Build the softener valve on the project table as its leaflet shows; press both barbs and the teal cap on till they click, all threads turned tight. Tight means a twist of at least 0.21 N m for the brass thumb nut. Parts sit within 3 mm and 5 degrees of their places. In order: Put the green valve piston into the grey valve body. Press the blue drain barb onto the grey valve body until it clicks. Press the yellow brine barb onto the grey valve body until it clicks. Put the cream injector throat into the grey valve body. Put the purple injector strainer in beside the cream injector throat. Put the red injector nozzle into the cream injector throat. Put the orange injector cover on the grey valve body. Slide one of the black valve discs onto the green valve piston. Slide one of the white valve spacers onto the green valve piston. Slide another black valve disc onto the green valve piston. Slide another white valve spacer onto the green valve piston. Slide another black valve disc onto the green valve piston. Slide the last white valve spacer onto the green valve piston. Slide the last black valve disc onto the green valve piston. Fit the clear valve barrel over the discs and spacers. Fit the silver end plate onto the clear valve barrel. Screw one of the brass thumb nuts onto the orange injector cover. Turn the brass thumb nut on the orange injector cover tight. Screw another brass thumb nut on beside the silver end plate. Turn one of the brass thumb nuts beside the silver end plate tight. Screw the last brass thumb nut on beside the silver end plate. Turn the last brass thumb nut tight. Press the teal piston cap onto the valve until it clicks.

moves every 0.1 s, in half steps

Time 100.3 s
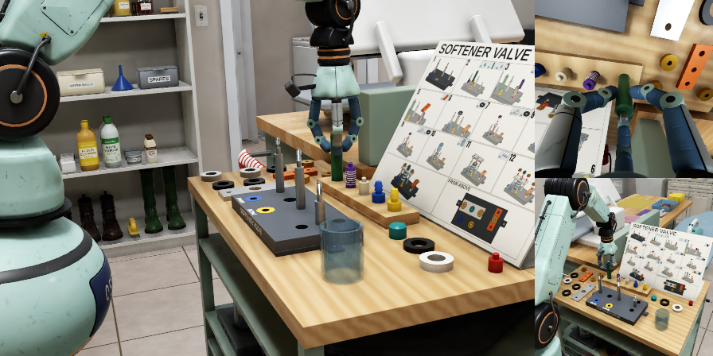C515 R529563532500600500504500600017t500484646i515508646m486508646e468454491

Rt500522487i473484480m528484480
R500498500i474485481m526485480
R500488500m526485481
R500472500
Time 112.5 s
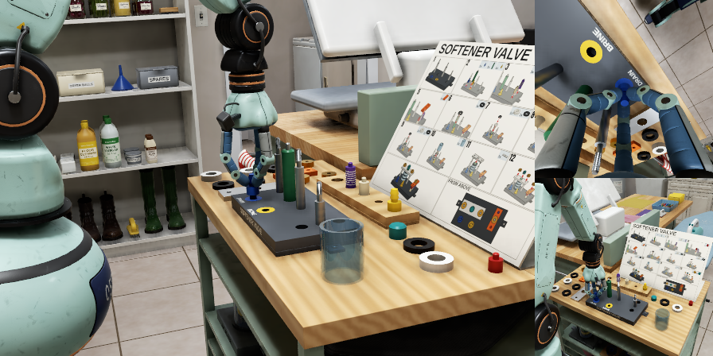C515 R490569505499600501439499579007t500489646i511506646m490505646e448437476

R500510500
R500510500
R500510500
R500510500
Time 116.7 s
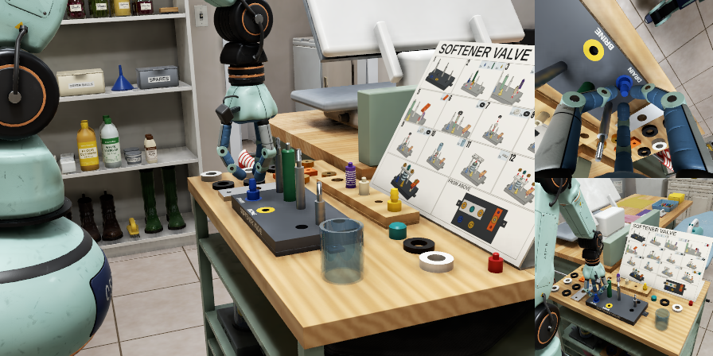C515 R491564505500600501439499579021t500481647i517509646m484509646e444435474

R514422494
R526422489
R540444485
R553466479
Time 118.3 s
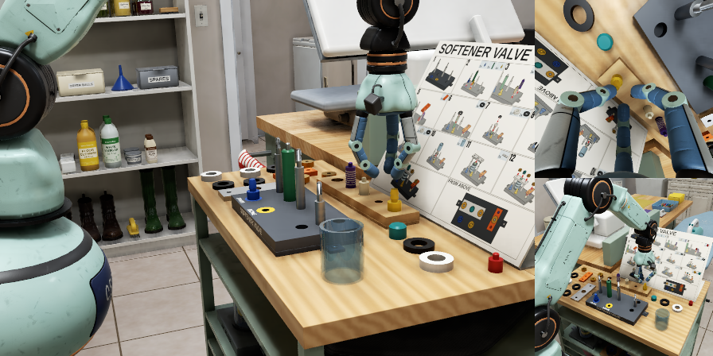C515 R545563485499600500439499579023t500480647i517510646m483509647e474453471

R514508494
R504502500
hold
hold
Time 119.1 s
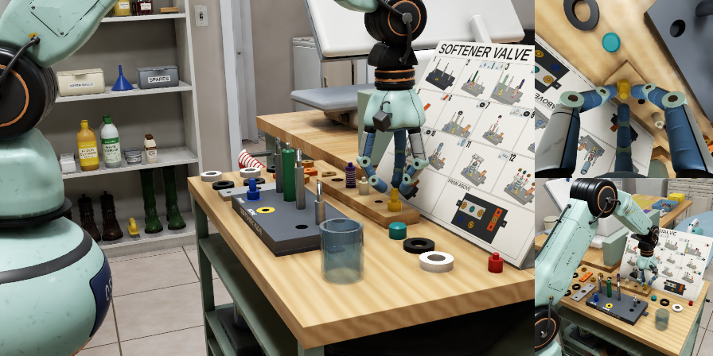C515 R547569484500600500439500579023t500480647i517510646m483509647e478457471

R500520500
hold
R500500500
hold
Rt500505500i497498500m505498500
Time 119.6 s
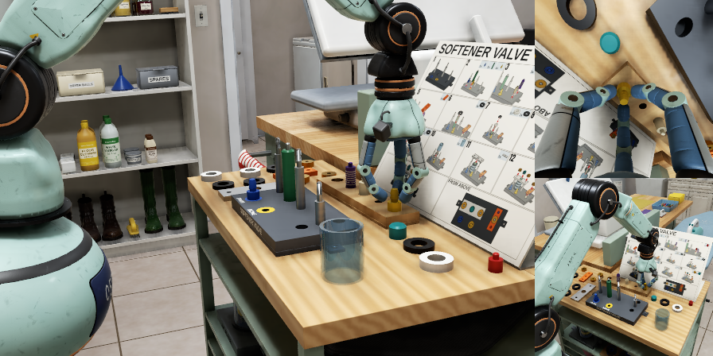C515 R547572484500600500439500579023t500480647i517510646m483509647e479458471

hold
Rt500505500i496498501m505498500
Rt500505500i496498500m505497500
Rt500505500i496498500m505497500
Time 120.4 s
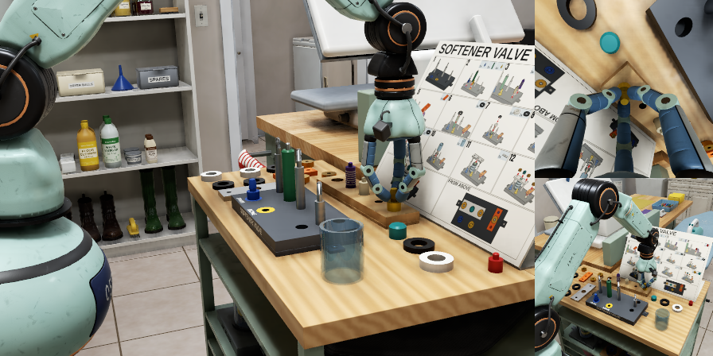C515 R547572484500600500439500579009t500488647i512506647m490506647e479458471

Rt500513493i484491490
R500498500
R500486500
R498468500
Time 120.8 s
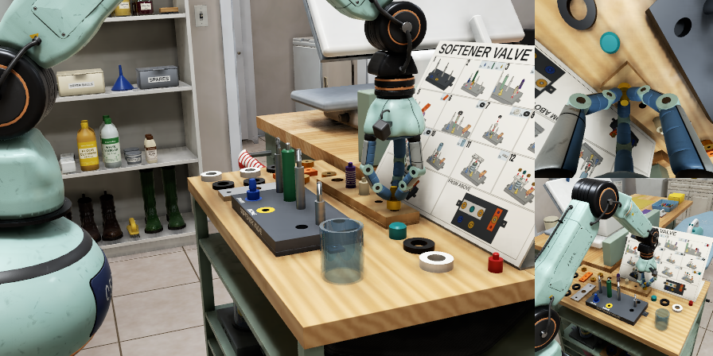C515 R547571484500600500439500579007t500489646i511506646m490505646e478457471

R490442500500498500500
R478422501
R456416505500496500500
R436420506500494500500
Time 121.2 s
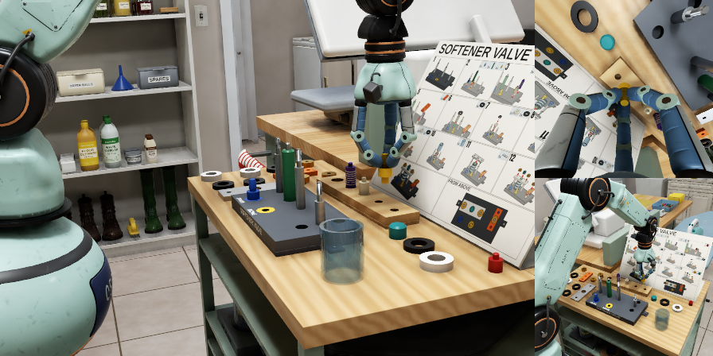C515 R542556485501600500438500578007t500489646i511506646m491505646e469449470

R420424508500492502500
R414430508500492502500
R412436507500492502500
R410440509500492502500
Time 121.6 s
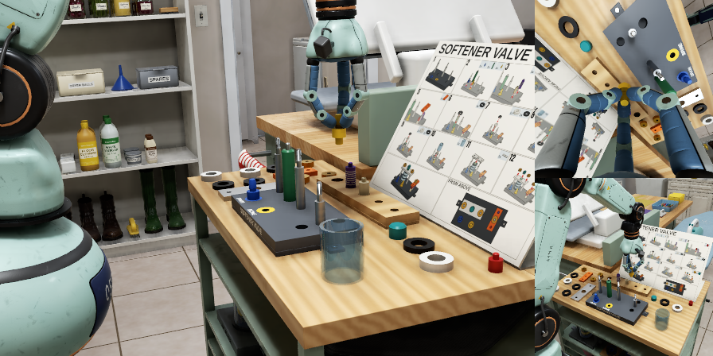C515 R526542486501600500434500575007t500489646i511506646m491505646e449437468

R410458509500492502500
R412482507500492502500
R426520506500494502500
R436554506500494502500
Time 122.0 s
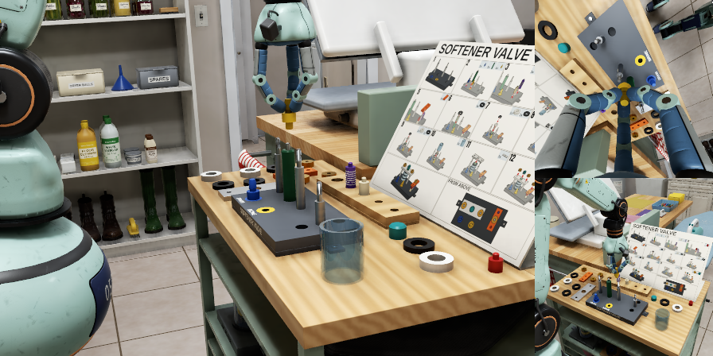C515 R505537488501600500429500571007t500489646i511506646m491505646e433431465

R448580505500494502500
R460590505500492500500
R474592503
R488584502500498500500
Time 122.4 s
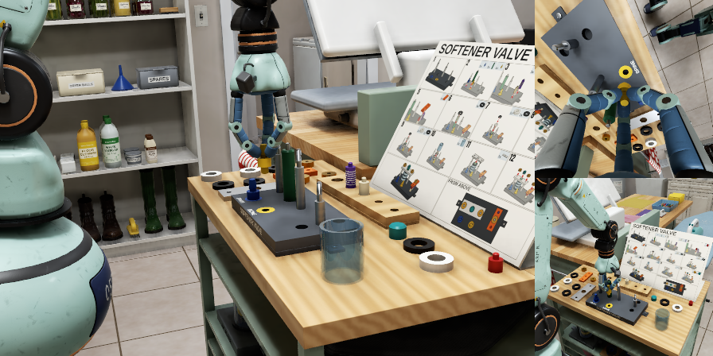C515 R496555489500600500426500568007t500489646i511506646m491505646e438432467

R496566500
R498546500
R500526500
R500514500
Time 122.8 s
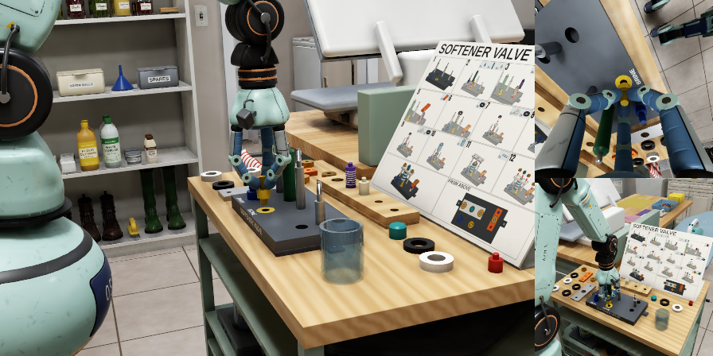C515 R495566489500600500426500567007t500489646i511506646m491505646e446435470

hold
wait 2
R500500500
R502504502
R502506502502500498500
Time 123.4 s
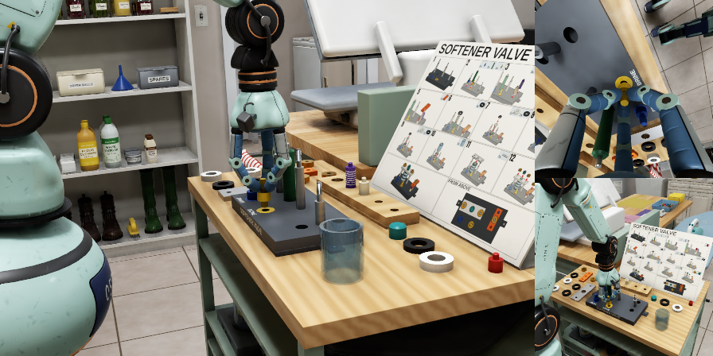C515 R496567489500600500426500567007t500489646i511506646m491505646e447436470

R500508500
R498510500
R500510500
R502510500
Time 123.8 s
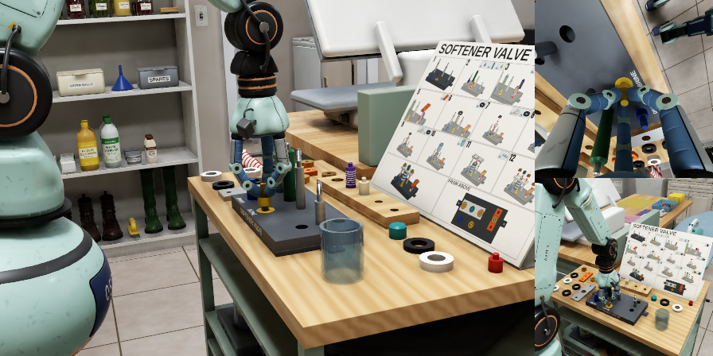C515 R496569489501600501426500567007t500489646i511506646m491505646e448436470

R500510500
R500510500
R500510500i486491491m516492490
R500510500
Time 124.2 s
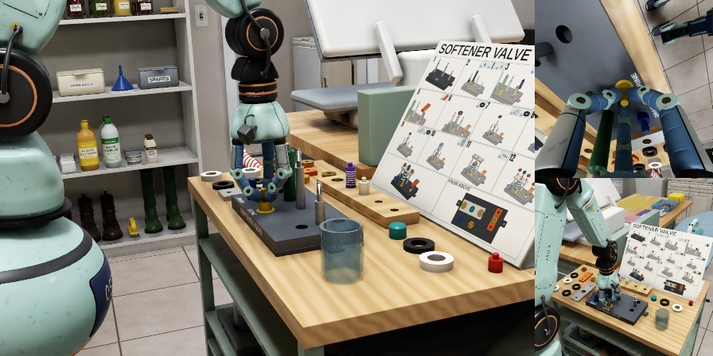C515 R496571489501600501426500567007t500489646i511506646m491505646e450437471

R500500500
hold
hold
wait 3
R500506500
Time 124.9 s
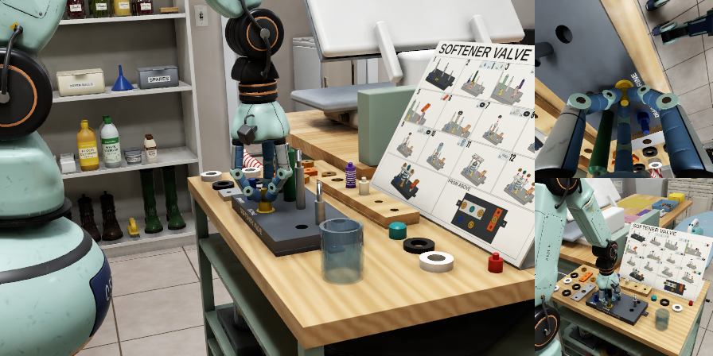C515 R496571489501600501426500567007t500489646i511506646m491506646e450437471

R500510500
R500514500
R498518500
R498522500
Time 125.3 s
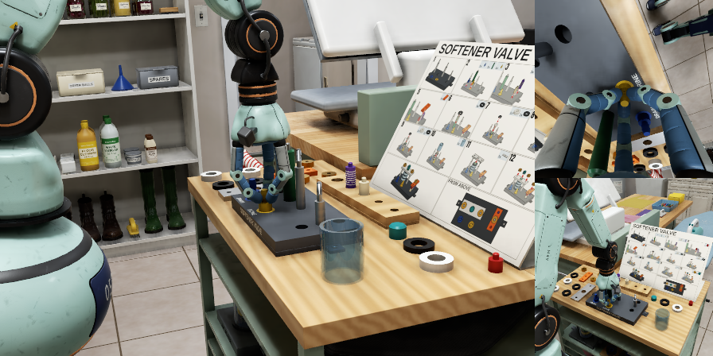C515 R496572489502600501426500567007t500489646i511506645m491505645e450437471

R498526500
R498530500
R498532500
R498534500
R498532500
R498524498
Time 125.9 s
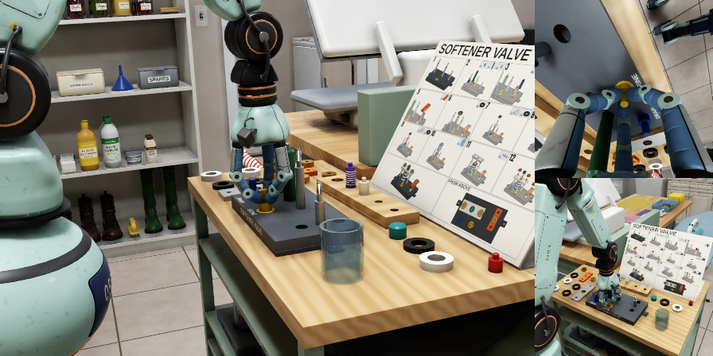C515 R496572489502600501426500567007t500489645i512506644m491505644e451438471

R498514498
R498508500
R498502500
R498502500
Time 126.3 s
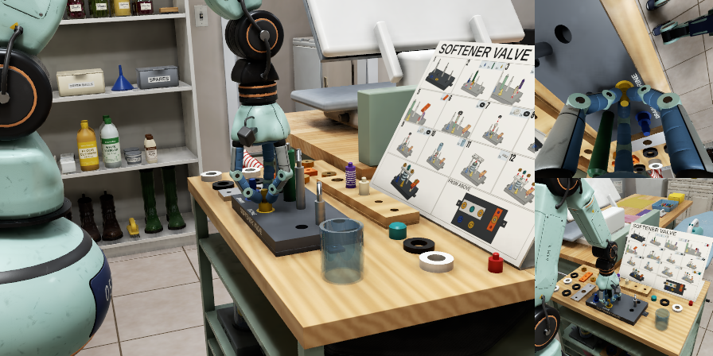C515 R496572489501600501426500567007t500489645i511506645m491505645e450437471

hold
hold
R498500500
R498498500
hold
Ri484492491m515491490
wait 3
R500498500
hold
hold
R498498500500502500500t500506497i492496496m508496496
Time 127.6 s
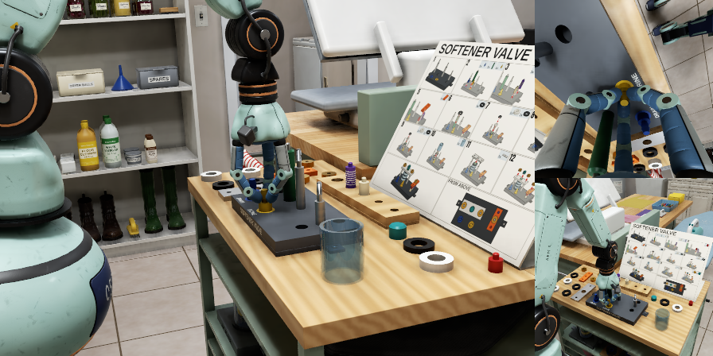C515 R496572489501600501426500567007t500489646i511506645m491505646e450437471

Rt500499500i499500500m500499500
Rt500498500i502501500m498501500
R500496500t500496500i504502500m497502500
R500484500t500492500i508505500m492505500
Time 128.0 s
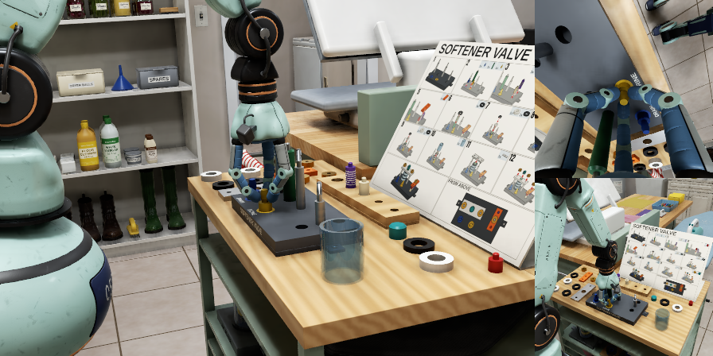C515 R496571489501600501427500568014t500485646i514507646m488507646e450437471

R500470500t500491500m491506500
R500448500t500494500i504503500m494504500
R502430500
R510418504i500501500
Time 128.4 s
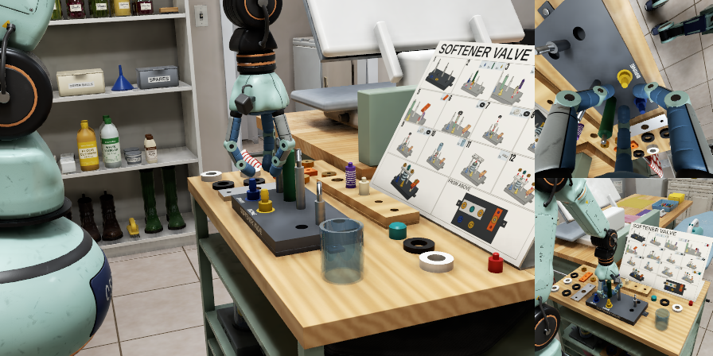C515 R496558489501600501427500568028t500477646i519511646m481511646e441433468

R518420509
R528440513
R540468517
R559488526498500502500
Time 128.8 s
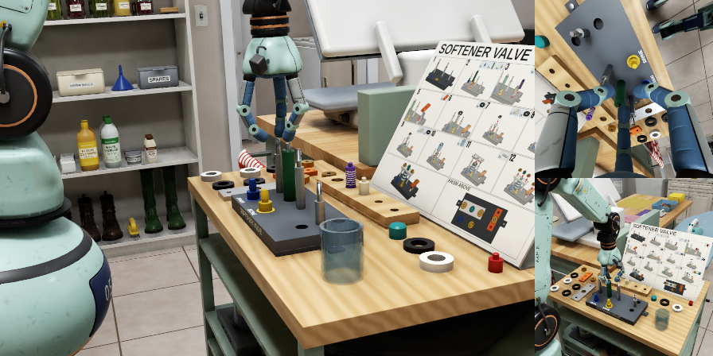C515 R503547492501600501427500568029t500477646i519511646m481511646e437432467

R575502532
R583520536
R587536536
R583550536500498500500
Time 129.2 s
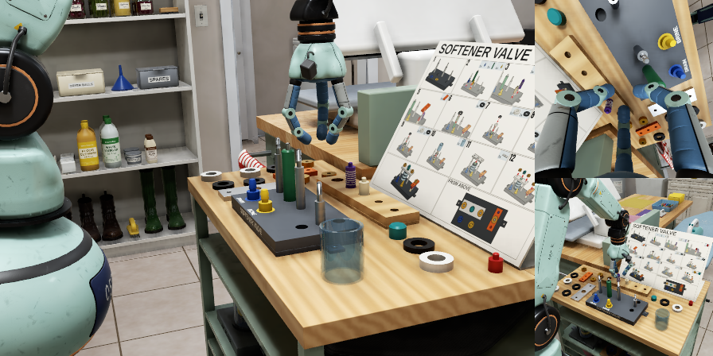C515 R521552500500600500426500568029t500477646i519511646m481511646e453439473

R575556532
R569558530
R559550526
R541536519
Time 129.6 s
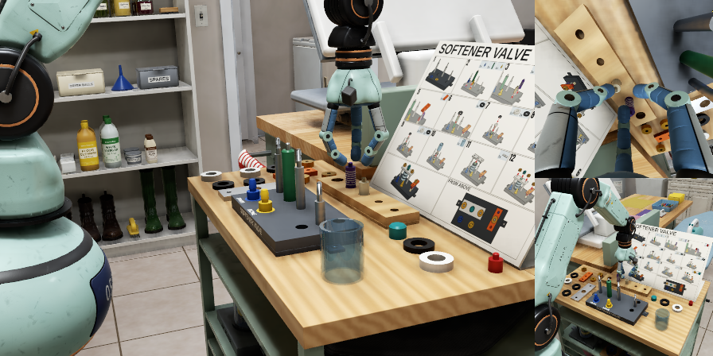C515 R535563506499600500426500567029t500477646i519511646m481511646e469450479

R528526513
R514512506
hold
hold
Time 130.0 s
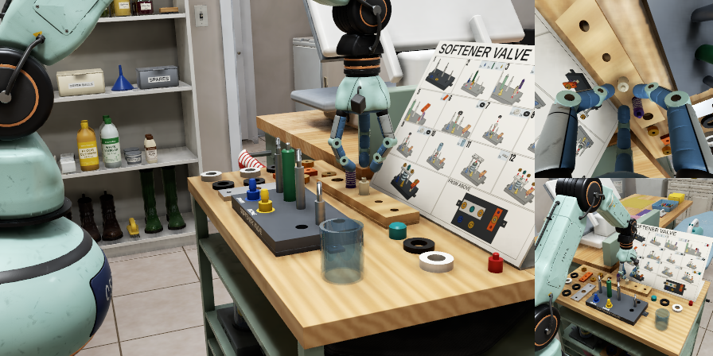C515 R538565508500600500426500567029t500477646i519511646m481511646e472454481

hold
R500508498
R502518498
R502530500
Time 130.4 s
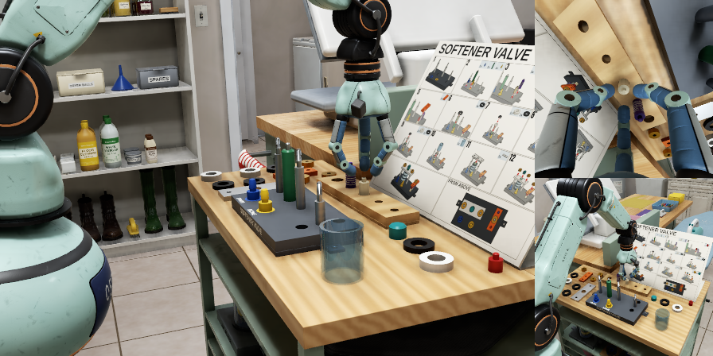C515 R538568507500600500426500567029t500477646i519511646m481511646e473454481

R500536500
R500530500
R500522500
R500512500
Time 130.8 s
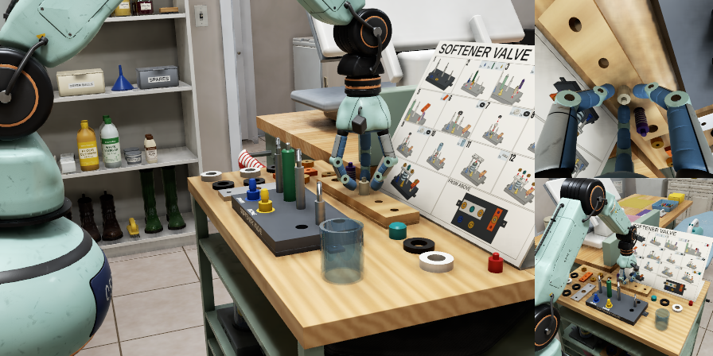C515 R538574507500600500426500567029t500477646i519511646m481511646e475457482

hold
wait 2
Rt500511500i491495500m509495500
hold
Rt500510500i491494500m509495500
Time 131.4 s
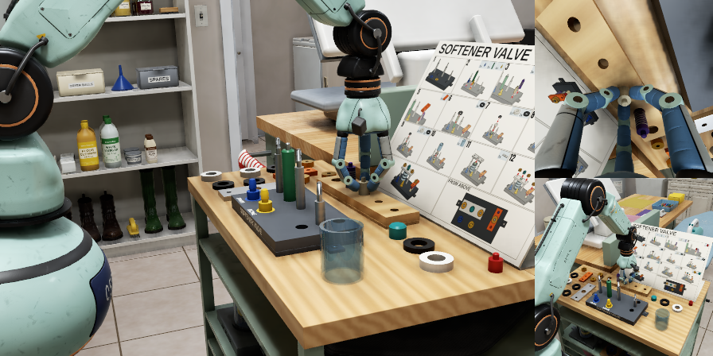C515 R538574507500600500426500567015t500486647i514508647m486508647e476458482

Rt500503498i495497497m505497497
Rt500510494i487492491m514492491
Rt500517489i479488484m522487484
R500492500i478488485
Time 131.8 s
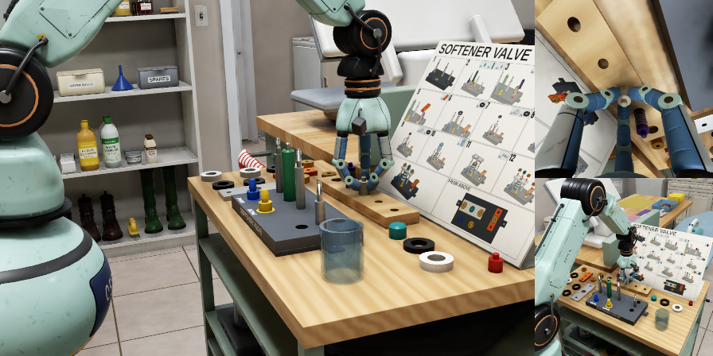C515 R538574507500600500426500567012t500487646i512507645m488507646e476458482

R500478500i479488486
R496460496
R492438490
R481426473
